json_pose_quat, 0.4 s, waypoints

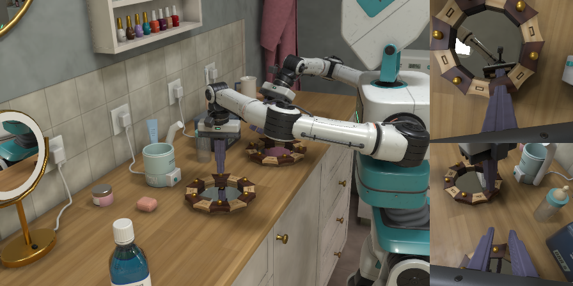R 469 -130 134, 45 46 -77, 71 -70 0, 29. L 566 42 57, 1 0 -100, 100 1 1, 0. Base. Camera 276 1338 715, 21 -90 -39, -98 -21 -5
{"right": {"position": [0.469, -0.130, 0.134], "rotation": [0.131, -0.866, -0.364, -0.316], "gripper": 0.029}, "left": {"position": [0.566, 0.042, 0.057], "rotation": [0.004, 0.703, 0.711, 0.003], "gripper": 0.000}, "base": [0.000, 0.000, 0.000]}

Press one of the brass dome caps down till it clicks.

{"right": {"position": [0.470, -0.130, 0.134], "rotation": [0.132, -0.868, -0.361, -0.315]}, "left": {"position": [0.566, 0.042, 0.049], "rotation": [0.004, 0.699, 0.715, -0.001]}}
